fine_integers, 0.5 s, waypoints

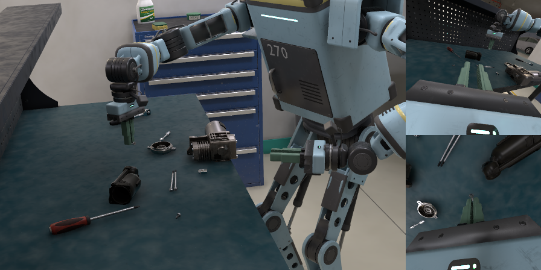R 618 -100 114, 0 2 -100, 91 41 1, 3. L 408 310 142, 71 -70 0, -70 -71 -2, 18. Base. Camera 1255 1372 697, -48 -80 -34, -85 53 -5
61787,-10019,11440,-17045,-26293,-209,294,40777,30980,14240,17610,-7360,17788,1774,0,0,0

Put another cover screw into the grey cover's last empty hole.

61772,-9936,11449,-17042,-26298,-186,0,40765,31021,14197,17616,-7352,17787,1774,-6374,-6175,-1782
